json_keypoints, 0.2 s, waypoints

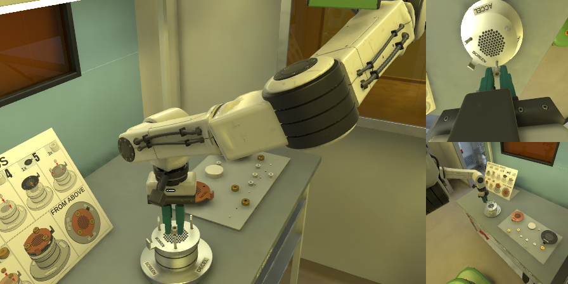R 694 207 139, 0 0 -100, -95 -31 0, 15. Base. Camera 397 835 688, 28 -85 -45, -95 -32 0
{"arm": {"points": [694.4, 207.6, 258.5, 710.8, 212.8, 138.5, 677.8, 202.2, 138.6]}, "base": [0.0, 0.0, 0.000]}

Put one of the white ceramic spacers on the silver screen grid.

{"arm": {"points": [694.9, 208.1, 250.1, 708.7, 212.5, 130.0, 680.8, 203.5, 130.1]}, "base": [0.0, -0.1, 0.000]}
